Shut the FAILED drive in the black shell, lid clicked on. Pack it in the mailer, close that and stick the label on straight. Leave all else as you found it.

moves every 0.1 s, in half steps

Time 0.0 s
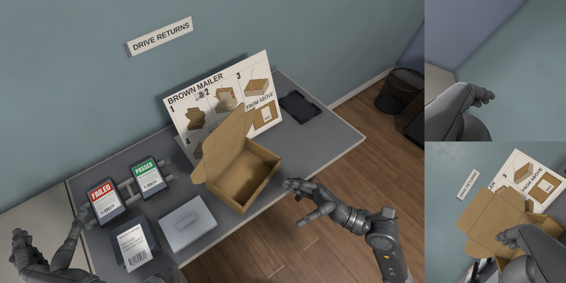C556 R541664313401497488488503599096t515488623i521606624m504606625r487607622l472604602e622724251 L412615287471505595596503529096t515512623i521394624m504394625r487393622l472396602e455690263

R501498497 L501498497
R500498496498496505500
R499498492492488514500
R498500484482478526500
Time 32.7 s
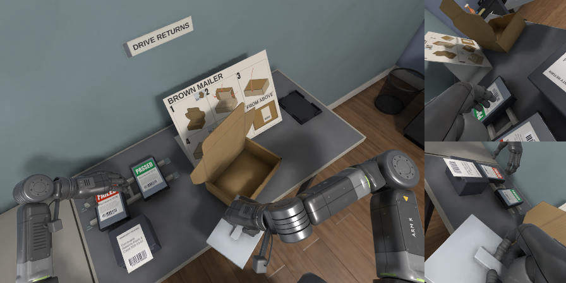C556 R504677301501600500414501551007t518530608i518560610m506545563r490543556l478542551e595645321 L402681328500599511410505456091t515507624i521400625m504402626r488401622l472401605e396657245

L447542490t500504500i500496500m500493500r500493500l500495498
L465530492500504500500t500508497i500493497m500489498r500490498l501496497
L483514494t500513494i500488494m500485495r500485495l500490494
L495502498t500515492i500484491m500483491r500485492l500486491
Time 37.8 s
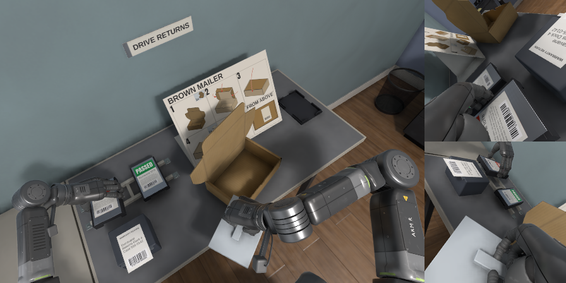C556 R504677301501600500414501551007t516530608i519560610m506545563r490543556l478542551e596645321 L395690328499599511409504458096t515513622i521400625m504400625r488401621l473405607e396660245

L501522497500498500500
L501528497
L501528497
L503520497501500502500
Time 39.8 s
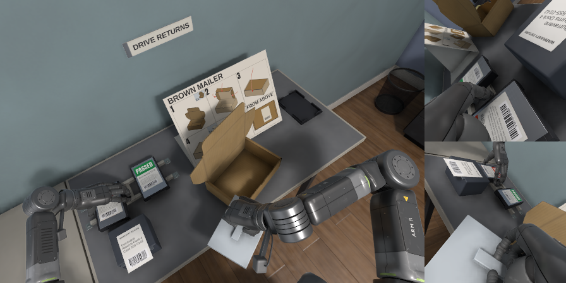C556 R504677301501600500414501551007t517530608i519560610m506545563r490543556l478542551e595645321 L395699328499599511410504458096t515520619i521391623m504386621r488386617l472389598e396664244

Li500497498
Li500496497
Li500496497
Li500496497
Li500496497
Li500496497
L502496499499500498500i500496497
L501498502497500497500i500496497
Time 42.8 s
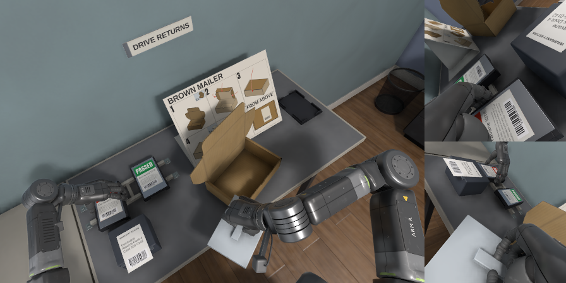C556 R504677301501600499414501551007t517530608i519560610m506545563r490543556l478542551e595645321 L394697329501600504410503457096t515511623i521399625m504399626r487399621l473402606e399661250

L506438498
L503470497t502473498i500515499m500506499r500505500
L502492499t500518498i501499498m500511499r500515500l500509503
Lt499519498i501491498m500508499r500509500l500510503
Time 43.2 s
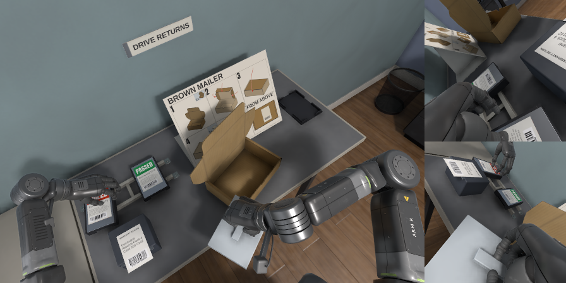C556 R504676301501600500414501551007t517530608i519560610m506545563r490543556l478542551e595645321 L394689329502600505410504457041t516473626i520425626m504410626r487410622l473405607e399658251

L502500499t499524498i501485499m500499499r500499500l500504502
Lt500517498i500483499m500490499r500488500l500496499
Li500488500m500490500l500495498
Ll500495498
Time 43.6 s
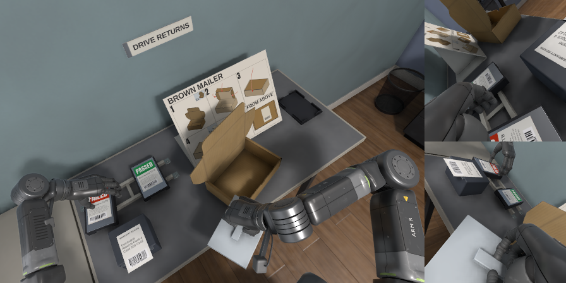C556 R504677301501600500414501551007t517530608i519560610m506545563r490543556l478542551e595645321 L394689329502600505410504457080t515501624i521405625m504406625r487405622l473408608e399658251

Lt500502500
L501498497t500503500i500497500m500497500r500496499l499493497
L499498496501502502500t500508499i500492499m500492500r500491499l499492496
L493498492501506502500t500513497i500488497m500487498r500487498l500491495
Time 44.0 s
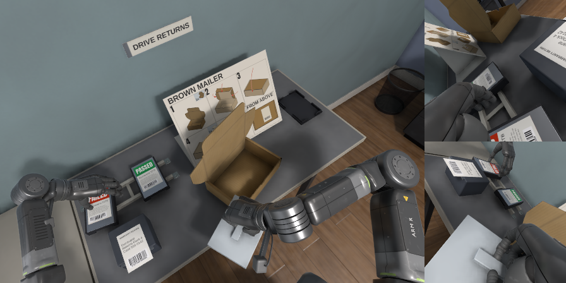C556 R504677301501600500414501551007t517530608i519560610m506545563r490543556l478542551e595645321 L394689329502600505410504458091t515506624i521400625m504400626r487400621l472400605e399658251

L485498489501510504500t500516493i500485493m500484494r500484495l500488492
L480498486504514505500t500516492i500484491m500483491r500487493l500487490
L475500486505516507500t501515491i500485490m500487492r500487491l499486488
L475502484503516507500t499510494m500491493r500491494
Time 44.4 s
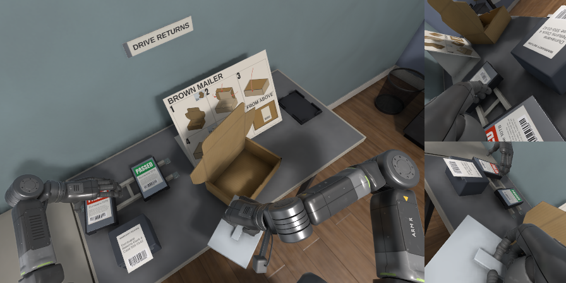C556 R504677301501600500414501551007t517530608i519560610m506545563r490543556l478542551e595645321 L390689327500600507407502464096t515523617i521383617m504382618r487384616l472389597e400657252

L475502484503516507500t499505496r500493495
L480498486502514506500r500497498
L485498489501510504500
L491498493501506504500
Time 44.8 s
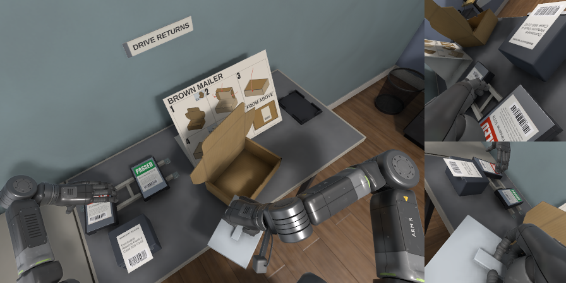C556 R504677301501600500414501551007t517530608i519560610m506545563r490543556l478542551e595645321 L384690325497600509403499475096t515531612i521376612m504376613r487376610l471381591e400655254

hold
hold
L503498497500500500500
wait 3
L504510499
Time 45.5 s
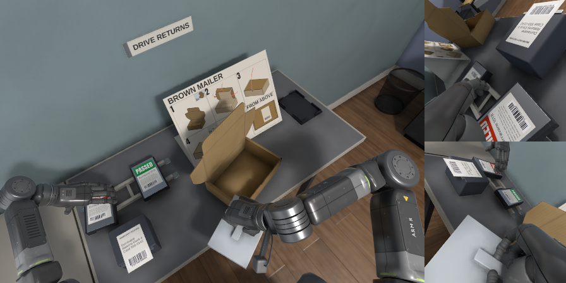C556 R504677301501600500414501551007t517530608i519560610m506545563r490543556l478542551e595645321 L384690324496599510403498476096t515531612i521376612m504376613r487375610l471381590e400655254

L504522499
L502534499
L502534499
L504528499
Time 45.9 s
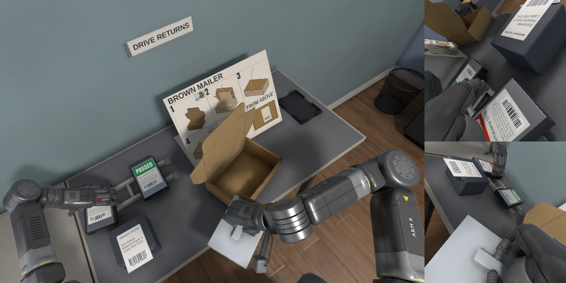C556 R504677301501600500414501551007t517530608i519560610m506545563r490543556l478542551e595645321 L383696324496599510403498476096t515531612i521376612m504376613r487375610l471381590e400658254

L504516499
L503504497
L503500497
hold
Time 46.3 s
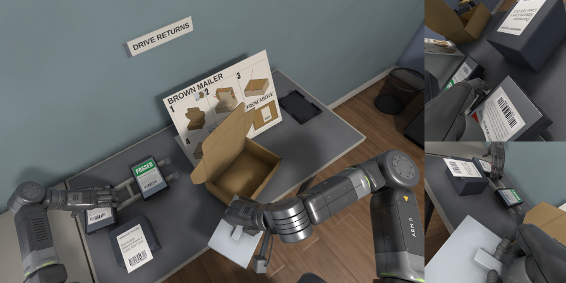C556 R504677301501600500414501551007t517530608i519560610m506545563r490543556l478542551e595645321 L384699324496599510403498476096t515531612i521376612m504376613r487375610l471381590e400659253

Lt500498502i500503503m500502502r500503502l501503503
Lt500493505i500509506m500507506r500508506l501509508
Lt500489507i500513509m500511508r500512508l500512509
Lt501490506i500514508m500512508r500511508l500511508
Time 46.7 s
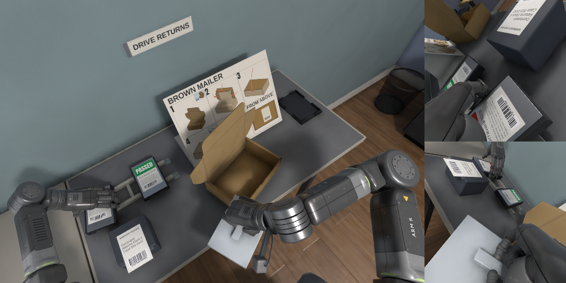C556 R504677301501600500414501551007t517530608i519560610m506545563r490543556l478542551e595645321 L384699324496599510403498476096t515522618i521385619m504385620r487385617l472392599e400659253

Li500510506m500512507r500512506l500509506
Lt500496502i500499499m500512504r500512504l500509506
Lt500495503i500495497m500512502r500512502
Lt500492503i500496496m500511500r500511500l500506503
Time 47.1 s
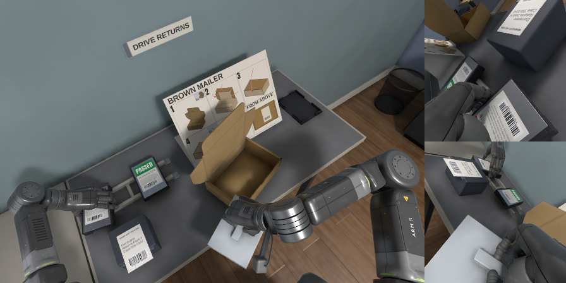C556 R504677301501600500414501551007t517530608i519560610m506545563r490543556l478542551e595645321 L384699324496599510403498476096t515516622i521389622m504399625r487400622l472402605e400659253

Lt500488503i500497497m501500500r500505500l501502501
Lt500494502i500507503m500501500r500501500l501500500
Lt500484504i500515507m500505501r500502501
Lt500475504i500521507m500511500r501506501
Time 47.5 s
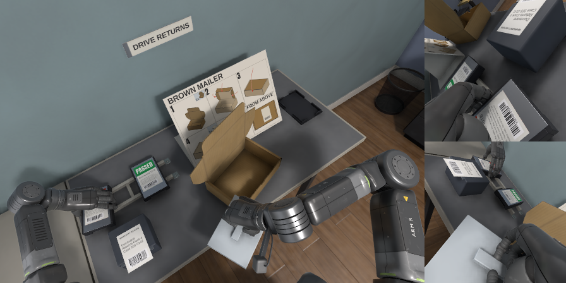C556 R504677301501600500414501551007t517530608i519560610m506545563r490543556l478542551e595645321 L384699324496599510403498476096t516513623i521394624m504399625r487400621l473402606e400659253

Lt500470504i500517505m501512501
Lt499468505i500518504m501514500
Lt499467505l500502501
hold
Li499514504m500513500
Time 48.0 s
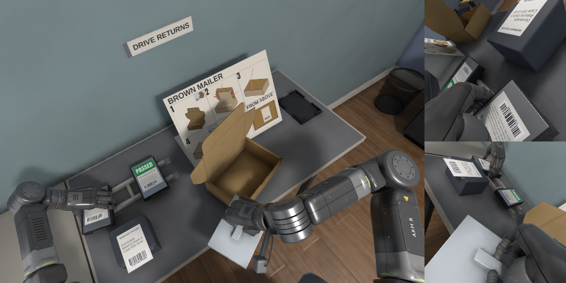C556 R504677301501600500414501551007t517530608i519560610m506545563r490543556l478542551e595645321 L384699324496599510403498476096t515513623i521397625m504400625r488401622l473404606e400659253

hold
L504500499
L509500501500498500500
L517500504500492500500
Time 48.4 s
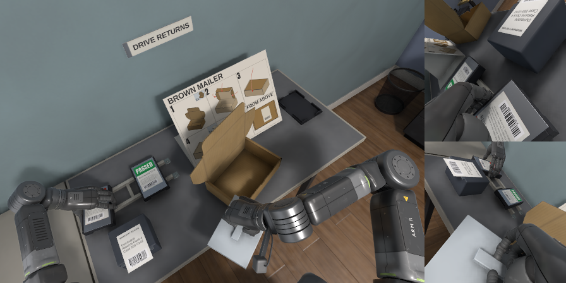C556 R504677301501600500414501551007t517530608i519560610m506545563r490543556l478542551e595645321 L384699325495599509403498475096t515513623i521396625m504400625r488401622l473404607e400659253

L527500509502488499500
L536500510502484499500
L541498512500482500500
L538500511500482500500
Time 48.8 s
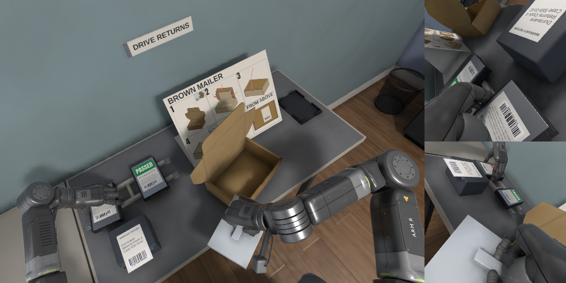C556 R504677301501600500414501551007t517530608i519560610m506545563r490543556l478542551e595645321 L391699327494599509407498465096t515513623i521396625m504400625r488401622l473404607e398662249

L535500513501486497500e494506483
L526502507502490495500
L513504501505494492500
L504504499505498492500
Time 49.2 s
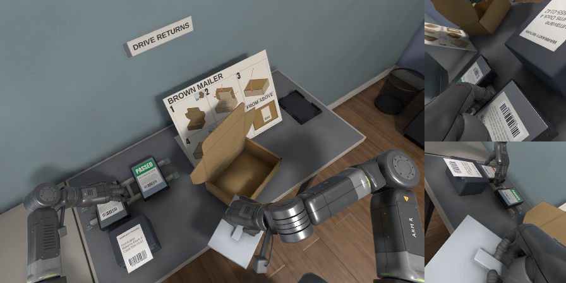C556 R504677301500600500414501551007t517530608i519560610m506545563r490543556l478542551e595645321 L395699328497599510409501459096t513513622i520396625m504400625r488401622l473404607e397663246

L501506497505500492500t502466505i500514503r500506501
hold
hold
L499508498t504466505i500512503
hold
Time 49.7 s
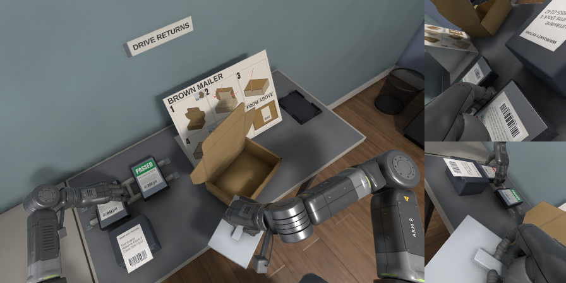C556 R504677301500600500414501551007t517530608i519560610m506545563r490543556l478542551e595645321 L395699328498599511409502459096t513513623i521397625m504400625r488401622l473404607e397664245

hold
Lt504461505i500516504m500515500
Lt504449502i500523504m500519499r500508501
Lt504447501i500524504r500509501
hold
Lt504447501
hold
Lm500520499r500509501
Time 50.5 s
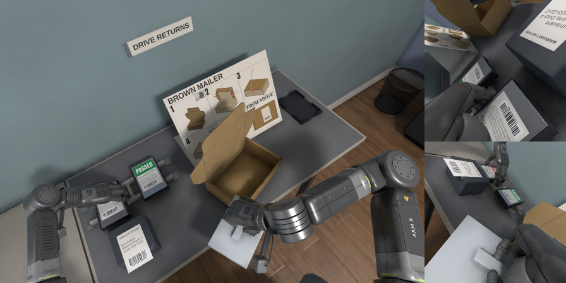C556 R504677301500600500414501551007t517530608i519560610m506545563r490543556l478542551e595645321 L395698328497599511409502459096t516512623i520396625m503400626r487401622l473404607e397664246

hold
Lt502456503i500518504m501516500r500506501
L499506498500500494500t502465504i500513503m501513500r500505501
L500506500496500495500t501475504i501509502m500511500r500504501
L501504502493500494500t501483504i501506502m500509500r500503501
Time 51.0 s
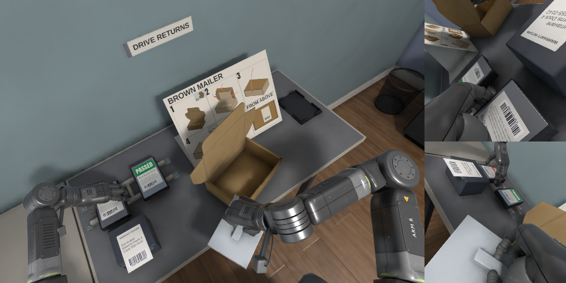C556 R504677301501600500414501551007t517530608i519560610m506545563r490543556l478542551e595645321 L395698329498600509409501459096t516512623i521396624m503399626r487400622l473404607e397663247

L503502501492500495500t500487503i501505501m500508500
L503498501490500495500t499489503i500504501
L503498501490500497500t499490503m500507500r500502500
L502498499t499491502i500502501
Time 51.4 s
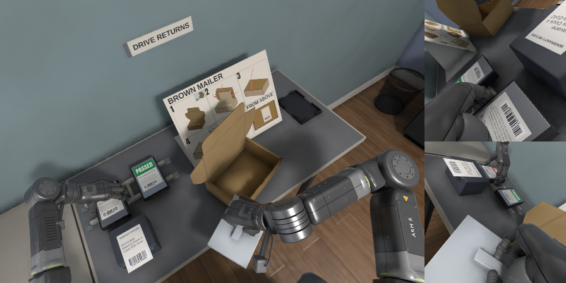C556 R504677301501600500414501551007t517530608i519560610m506545563r490543556l478542551e595645321 L395698329500600502409501459096t516514622i521396624m503400625r487401622l473404607e399662251

L501498497499500498500t499491503m501506501r500501500
Lt499491503
Lt499491503m501506500
Lt499488504i500504501m501508500r501502500
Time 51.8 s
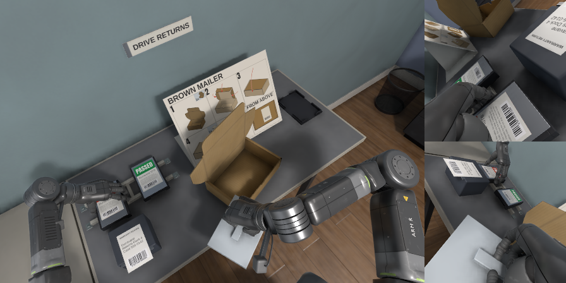C556 R504676301501600500414501551007t517530608i519560610m506545563r490543556l478542551e595645321 L395698329501600502409501459096t516514622i521395624m504400625r487400622l473404607e400662251

Lt499473505i499512503m500512500r501504501
Lt500455504i499520504m500516500r501506501
Lt501446501i499524504m501519499r500508501
Lt501447501m501520499
hold
L504500499r501508501
Lt500448501
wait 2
L502496499
